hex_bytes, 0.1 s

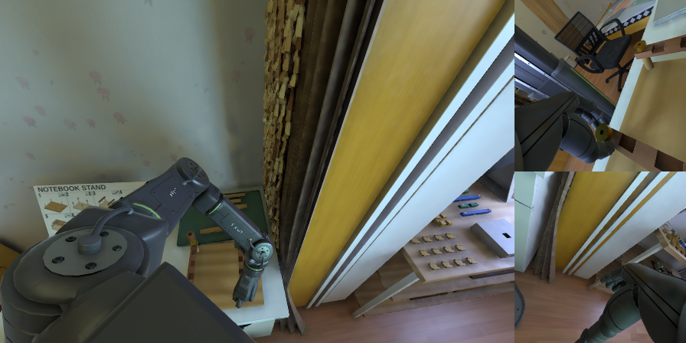R 311 862 -93, -3 100 -9, 31 10 95, 81, tips 13 -10 103, 18 89 104, 3 90 105, -11 90 102, -24 88 86. L -48 758 195, 0 100 0, 46 0 89, 22, tips 12 -22 104, 21 -56 106, 5 -56 105, -8 -35 47, -18 -35 43. Base. Head 35 45. Camera 1597, 0 70 71, 100 0 0

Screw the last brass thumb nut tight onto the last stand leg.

8008008008008008000008008008008008008008008008008008008008008008007FE7FD7F77FF80053397480080080080080080080080080080080080080080081A800800800800800
